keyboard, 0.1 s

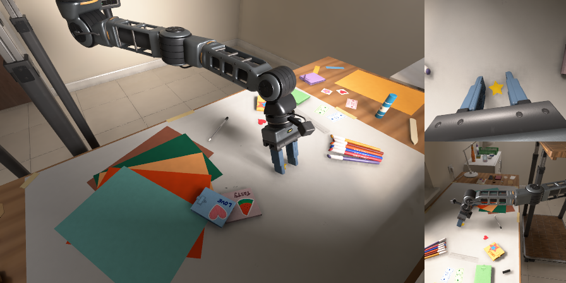R 197 449 357, 23 91 -35, -83 -1 -56, 42. Camera 468, -1 71 71, 100 2 0

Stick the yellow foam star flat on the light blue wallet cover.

> s1
